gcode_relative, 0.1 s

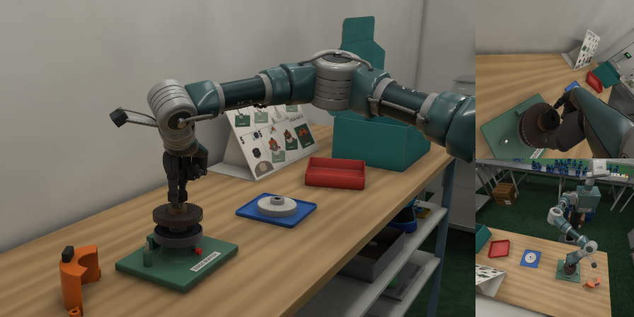R 646 -150 153, 0 2 -100, 27 -96 -2, 36, tips 15 12 124, 15 82 126, 6 43 74, -10 40 66, -22 39 60. Base. Camera 160 743 538, 36 -89 -29, -93 -38 1

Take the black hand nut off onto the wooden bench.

G91 G1 X0.6 Y-0.6 Z0.5 A0.1 B-0.2 C-9.4 S33.9
M100 (thumb) 0.0 -1.6 0.0
